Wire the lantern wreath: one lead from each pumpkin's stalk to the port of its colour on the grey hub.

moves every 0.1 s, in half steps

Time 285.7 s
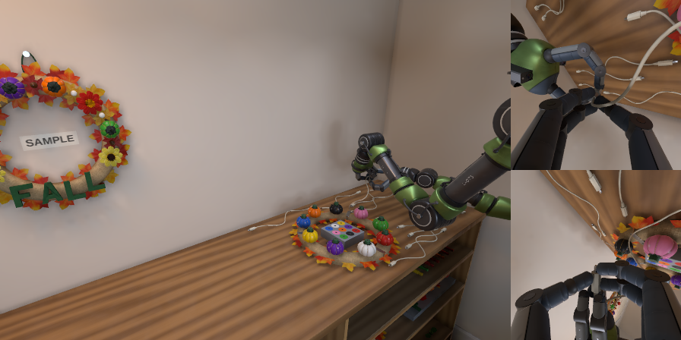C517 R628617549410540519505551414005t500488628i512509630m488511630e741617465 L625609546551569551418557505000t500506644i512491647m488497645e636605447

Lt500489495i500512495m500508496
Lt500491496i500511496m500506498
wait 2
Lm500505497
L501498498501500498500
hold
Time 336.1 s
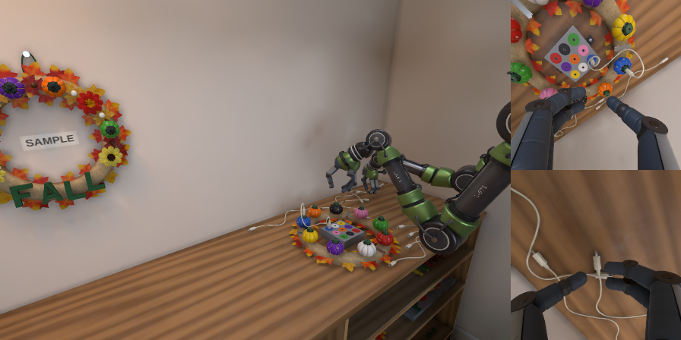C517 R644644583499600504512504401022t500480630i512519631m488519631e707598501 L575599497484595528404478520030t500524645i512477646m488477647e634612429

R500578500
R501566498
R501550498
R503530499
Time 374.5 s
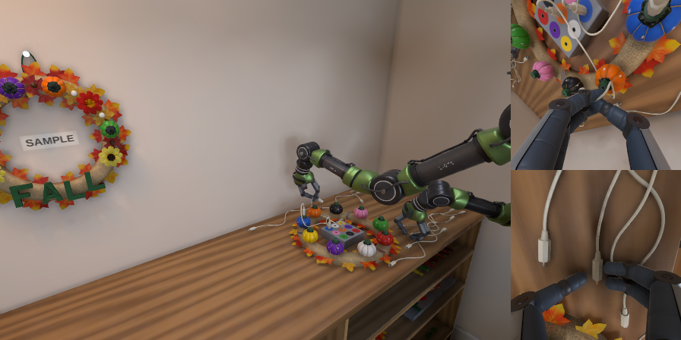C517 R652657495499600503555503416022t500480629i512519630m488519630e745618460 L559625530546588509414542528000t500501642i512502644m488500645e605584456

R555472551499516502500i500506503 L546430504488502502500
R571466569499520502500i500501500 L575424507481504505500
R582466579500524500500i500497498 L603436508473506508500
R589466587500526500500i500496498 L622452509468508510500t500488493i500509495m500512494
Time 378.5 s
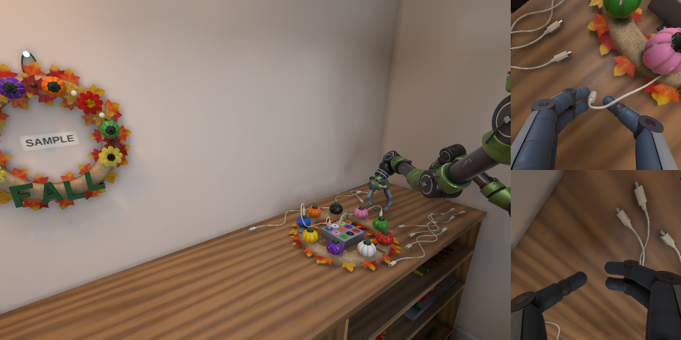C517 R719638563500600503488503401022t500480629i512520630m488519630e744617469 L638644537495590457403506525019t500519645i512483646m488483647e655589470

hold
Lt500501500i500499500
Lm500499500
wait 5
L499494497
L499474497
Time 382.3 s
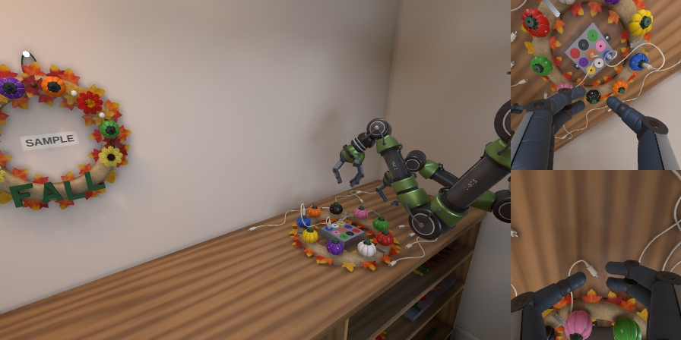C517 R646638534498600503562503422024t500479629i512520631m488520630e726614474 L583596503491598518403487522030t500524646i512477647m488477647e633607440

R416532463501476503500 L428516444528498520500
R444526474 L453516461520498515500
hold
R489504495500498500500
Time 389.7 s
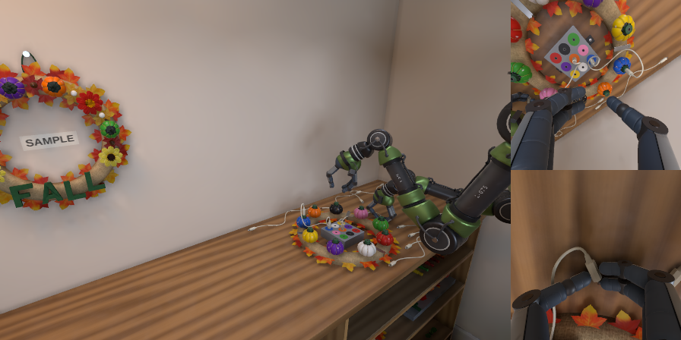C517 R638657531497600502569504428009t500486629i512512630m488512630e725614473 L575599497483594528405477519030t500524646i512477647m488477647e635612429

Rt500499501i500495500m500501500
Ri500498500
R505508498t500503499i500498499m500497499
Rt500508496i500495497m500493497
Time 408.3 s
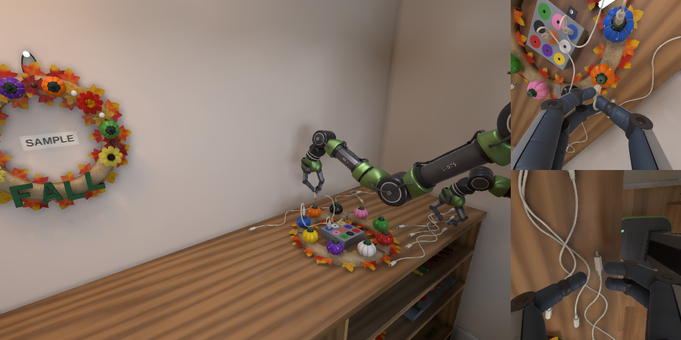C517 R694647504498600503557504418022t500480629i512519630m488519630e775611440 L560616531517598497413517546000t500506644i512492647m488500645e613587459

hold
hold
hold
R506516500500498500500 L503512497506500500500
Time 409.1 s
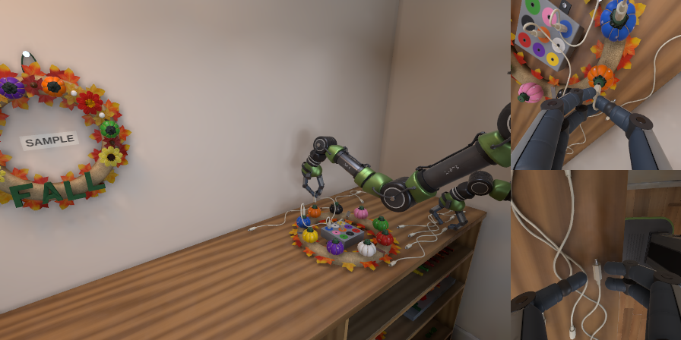C517 R695653504498600503558503419022t500480629i512519630m488519630e776611438 L560621531516599501412514546000t500506644i512492647m488500645e614591455

R503538499 L501520498
R503528499
L501508498
hold
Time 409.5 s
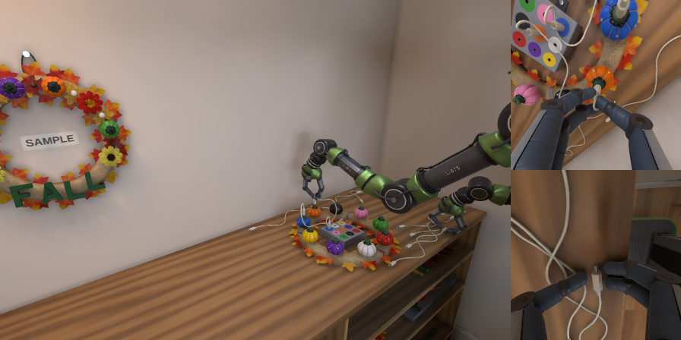C517 R696657504498600503559504419021t500480629i512519630m488519630e777610438 L560623531516599502412513546000t500506644i512492647m488500645e615592455

Rm500500501
Rt500499501
Ri500501501m500501501
Rt500503501i500497501m500497501
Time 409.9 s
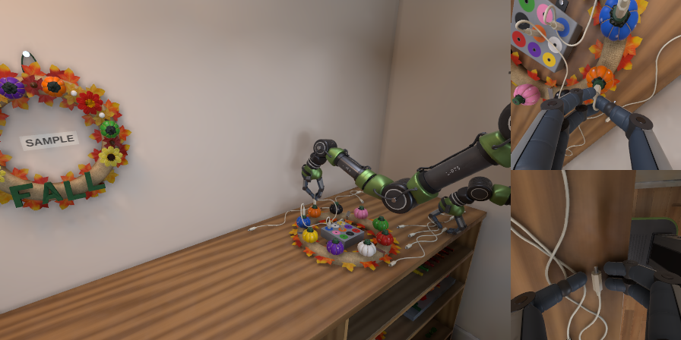C517 R696657504497600504559504419021t500480629i512519630m488519630e777610438 L560623531516599502412513546000t500506644i512492647m488500645e615592455

Rt500504501i500496501m500496501 L503510499
L503520499
Rt500504500i500495500m500495500 L503528499
Rt500504500i500495500m500495500 L503534499
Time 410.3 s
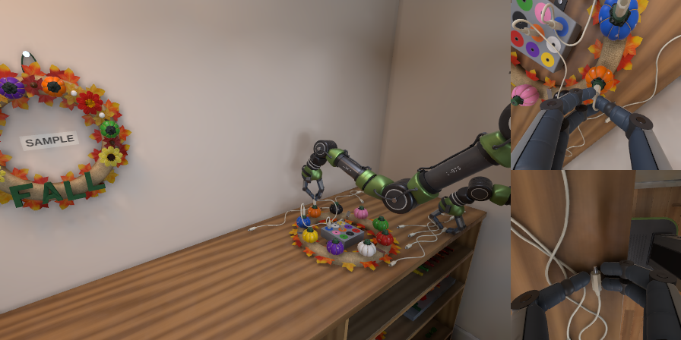C517 R696657504497600504559505419012t500484629i512514630m488514630e777610438 L560624531515599502412513546000t500506643i512491646m488500645e615592455

Rt500504500m500495500 L503532499
Rt500504501i500496501m500496501
Rt500498501i500496501m500501501 L501514498
Rt500501500i500499500m500499500 L502504496
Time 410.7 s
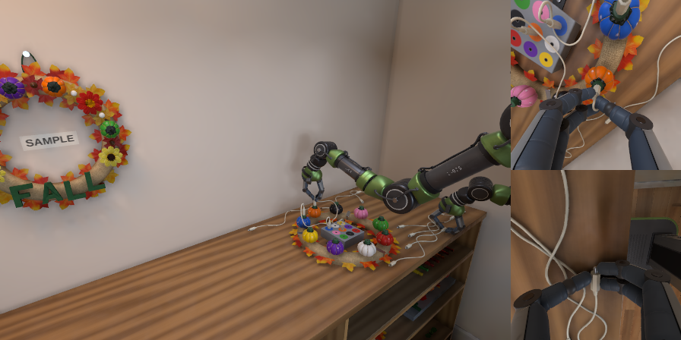C517 R696657504497600504559505419008t500486629i512510631m488511631e777610438 L560626531515599502412513546000t500505643i512491646m488500645e615592455

Rt500505497i500497498m500496498 L502498496
Rt500509494i500495496m500493496 L502494496
Rt500510494i500494496m500492496
Rt500509495i500494497
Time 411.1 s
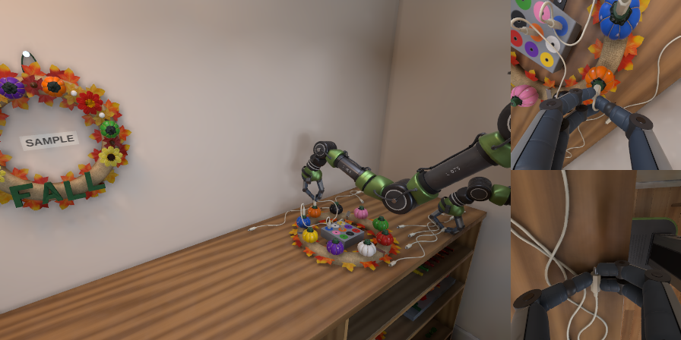C517 R696658504498600503559504419005t500488627i512509629m488511629e777610438 L560625531516599502412513546000t500505643i512491646m488500645e615592455

Rt500508496
hold
hold
R496480494 L501496498t500481489i500519491m500513492
R491454490 Lt500495496i500506496m500499498
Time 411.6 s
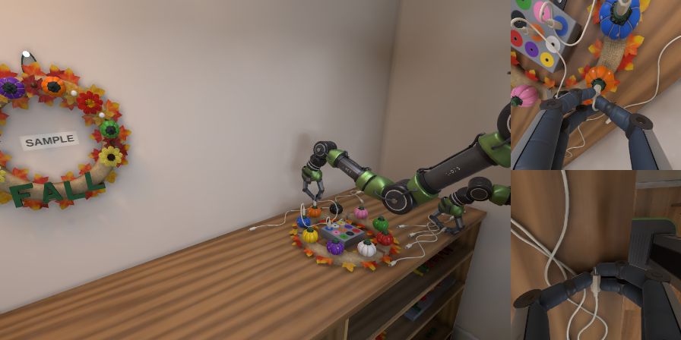C517 R696658504498600503559504419005t500488627i512509629m488511629e777610438 L560625531516599502412513547000t500505643i512491646m488500645e615592454

R483422484 Lt500512501i500491499m500483501
R476402479 L501492498t500519502i500486500m500478502
R471388477 L503476499t500520503i500485501m500478502
R462380476 L506458500t500511501i500491501m500488501
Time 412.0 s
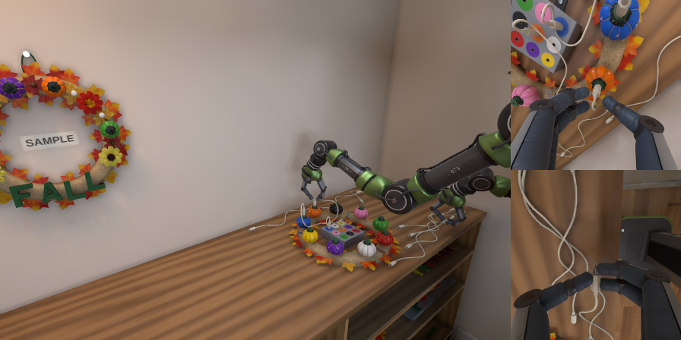C517 R692644502498600504559504419005t500488627i512509629m488511630e775612442 L560624531516599502412513546024t500521645i512480646m488481646e615592455

R442382483497500501500 L515442506t500503501m500496501
R423388492497502503500 L523432512
R411392495495502507500 L535432519502498494500t500499500
R406390496496502509500 L544434525506496490500
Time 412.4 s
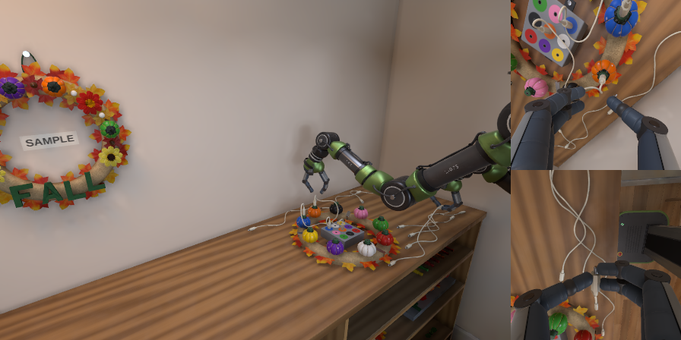C517 R682626500496600502558504419005t500488627i512509629m488511630e761617453 L563615533516599502412513546031t500524646i512477646m488477647e615590457

R406388491495502513500 L549444527511492483500
R410386487494502515500 L550454525516490478500
R412384483492502518500 L548464524517488475500
R415382480491502522500 L546472524520488474500
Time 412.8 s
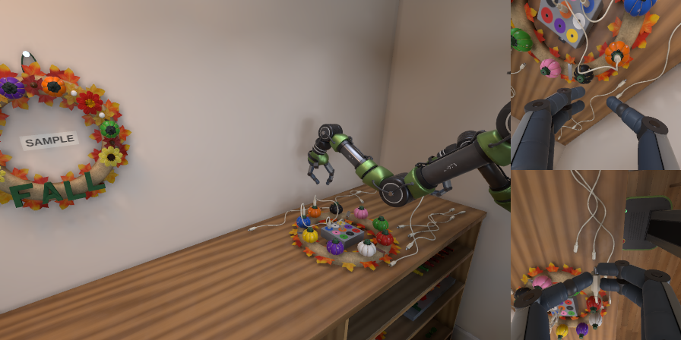C517 R667609498489599500557506418005t500488627i512509629m488511630e738617463 L570607537526596510412519543030t500524645i512477646m488477647e615588459

R418380479491502527500 L545480523520488472500
R420380480492502529500 L543484522520488472500
R420382480494502534500 L541488521520486472500
R420382480497500538500 L539488521520486474500
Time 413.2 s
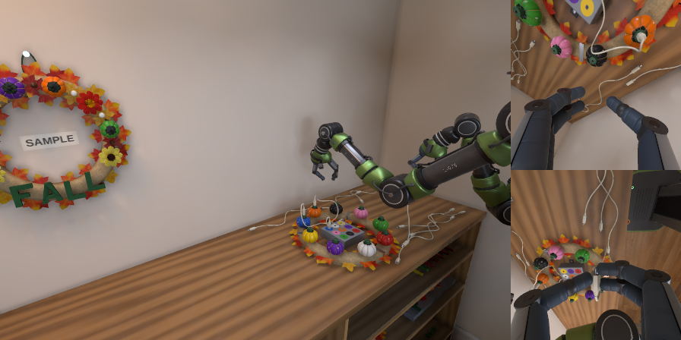C517 R653590495474597496554511417005t500488627i512509629m488511630e718613469 L577604542538590523412527540030t500524645i512477646m488477647e615589458

R422380480498500540500 L538492518520486474500
R426378480498500540500 L538494518520488474500
R434374481498498540500 L538496518520488472500
R442370484500498541500t500507497i500494497m500491495 L536496517520488472500
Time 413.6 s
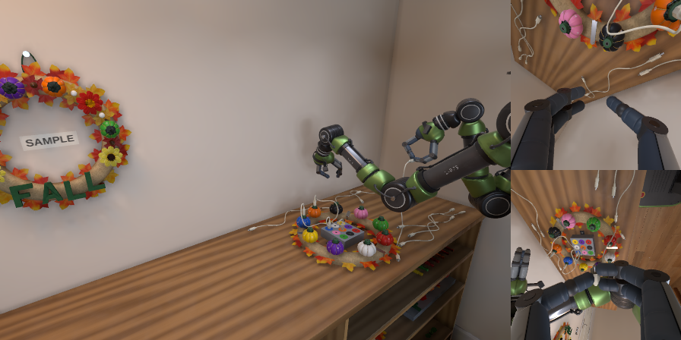C517 R640571492455589495551521417000t500492625i512506628m488507628e704606472 L583603545549580535414536537030t500524645i512477646m488477647e615591456

R451366488501496539500t500505498i500495498m500495498 L536498517519488471500
R459362494504496536500t500504499i500496499m500497499 L536498517518488473500
R474378500507498529500t500499505i500500504m500500504 L532498516516488476500
R487418501
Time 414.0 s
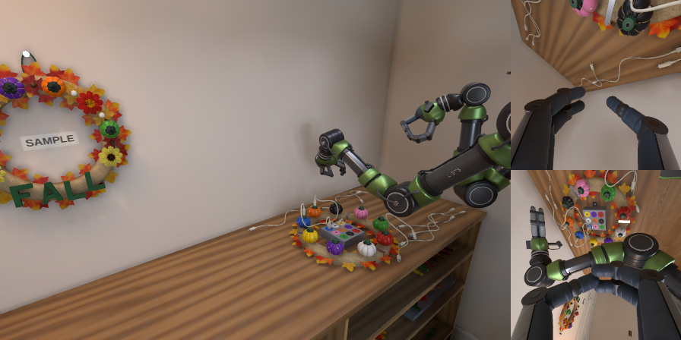C517 R633553491440579495548531418000t500495624i512504627m488504627e690597475 L588603548556570545417544536030t500524645i512477646m488477647e617594453

R497460501504500510500t500496503i500502502m500503502
Rt500503499i500497499m500497499
Rt500508495i500493496m500494496
R504498500t500510494i500492495m500492496
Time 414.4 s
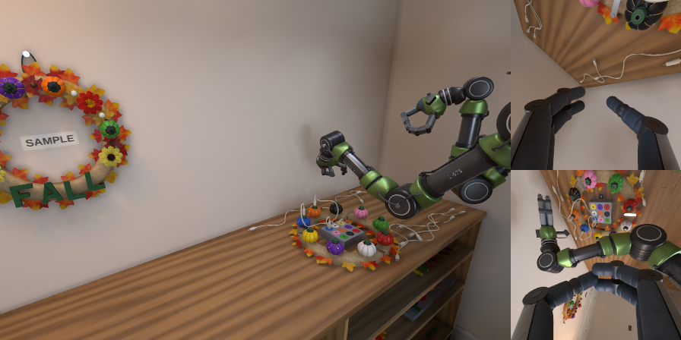C517 R632545491435576496546536419000t500495628i512503630m488503629e687595476 L590603549558565549419546535030t500524645i512477646m488477647e617595452

Rt500505497i500495497m500495498
Rt500501500i500499500m500499500
Rt500499502i500500501m500500501
Rt500499501
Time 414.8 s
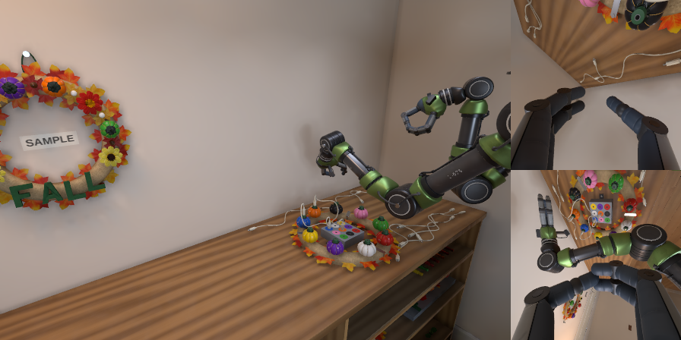C517 R632545491435576496546536419000t500494629i512503631m488503630e687595476 L590603549558565549419546535030t500524645i512477646m488477647e617595452

hold
Ri500500499
hold
Rt500501500
hold
Ri500499500
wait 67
R501530498501498498500t500499500i500501500m500501500 L498486480498500504500
R500562500502498494500t500492501i500508500m500508500 L493476460499498508500
R505594498505494487500t500486501i500515500m500515500 L488472445495498517500
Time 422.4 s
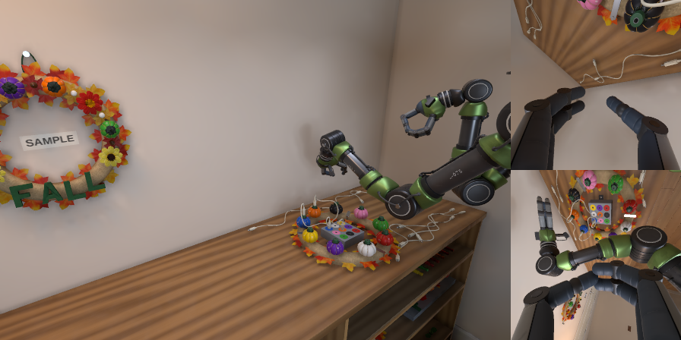C517 R631549492435576496547535419000t500493629i512505631m488505631e690597475 L589602547557566549418545535030t500524645i512477646m488477647e617596451

R514610497510490480500t500485500i500516500m500516500 L487474438494496524500
R525620493513486475500t500490500i500511500 L485478437492496529500
R534626492514484471500 L487480438491494533500
R541628489513482469500 L487484438488494534500
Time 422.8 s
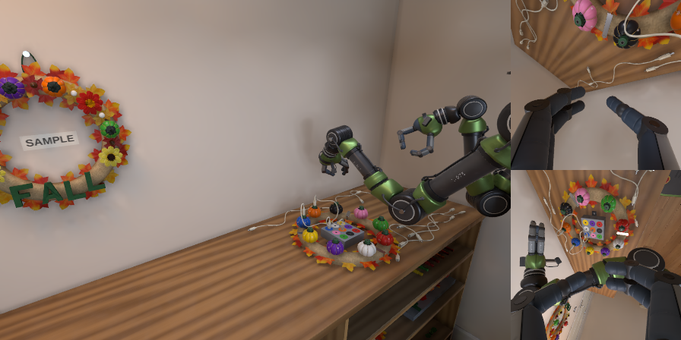C517 R634567491445584497556534424025t500479630i512520631m488520631e704607471 L586598537546575547411534531030t500524645i512477646m488477647e619599448

R547628487513482469500 L487486438488494534500
R554626484513480469500 L487488436487494536500
R557626483513480469500 L487488436487494536500
R554626484511478468500 L488488434487494536500
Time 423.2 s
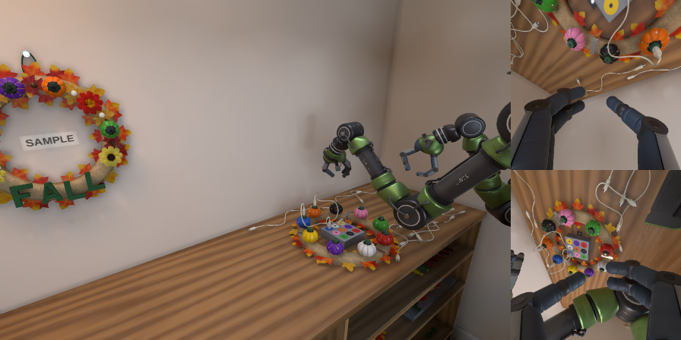C517 R642587489461592499569529433026t500478630i512521631m488521631e721614466 L583597527529585543405519526030t500524645i512477646m488477647e622602445

R549630486509478467500 L486490434487494536500
R544632488509476469500 L485492431487494536500
R539632490509476469500 L484494428487494536500
R537632489508476471500 L482494428488496534500
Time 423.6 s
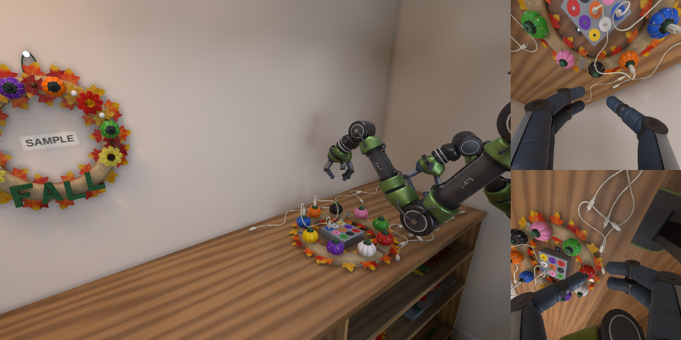C517 R649608487477597500580519444026t500478630i512521631m488521631e736617462 L581596517510592538403502522030t500524645i512477646m488477647e626605441

R534632490505478472500 L483496426488496534500
R532628490504480476500 L483500426489496532500
R532622492502484479500 L483504426488496530500
R527612492502486486500 L483514432489496526500
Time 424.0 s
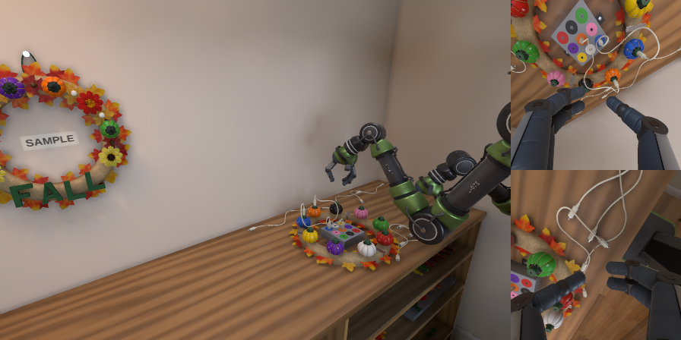C517 R654626486490600501588509453026t500478630i512521631m488521631e747618459 L578596507495594533403488521030t500524645i512477646m488477647e631609435

R522598494503488488500 L486522440491496522500
R515568495 L492520458494498515500
hold
R505514498
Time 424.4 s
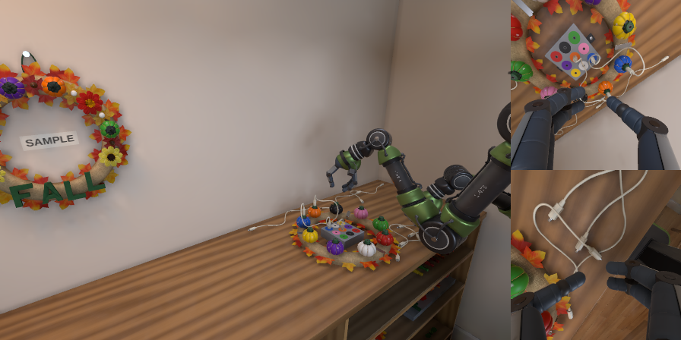C517 R657641485497600502591504458026t500478630i512521631m488521631e753618458 L575599498484595528405478520030t500524645i512477646m488477647e634612429

R503504499
hold
hold
R501524503500510500500t500496500i500504500m500504500 L501498498
